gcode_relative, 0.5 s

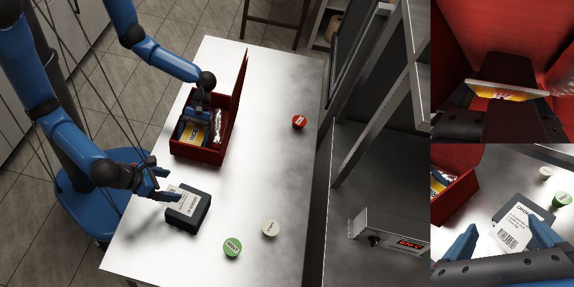R 478 -269 116, 65 40 -64, 63 -76 17, 94. L 473 -29 35, -2 -64 -77, 100 -4 0, 86. Base. Camera 696 -756 1067, -11 58 -81, 96 26 6

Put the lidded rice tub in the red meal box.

T2 G91 G1 X0.5 Y-0.3 Z-5.7 A0.0 B0.0 C0.0 S94.0
